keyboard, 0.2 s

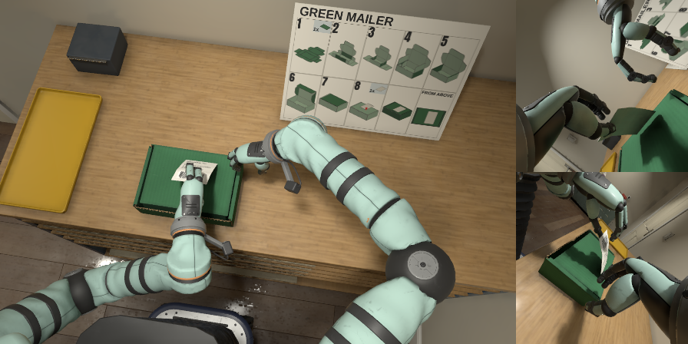R -15 815 308, -2 100 0, -97 -2 22, 36, tips 13 14 105, 17 64 105, 4 63 105. L -136 784 275, -22 71 67, -10 66 -74, 16, tips 13 -25 105, 20 -53 105, 6 -53 106. Base. Camera 950, 0 94 35, 100 0 0

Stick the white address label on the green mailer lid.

R> a1 x1
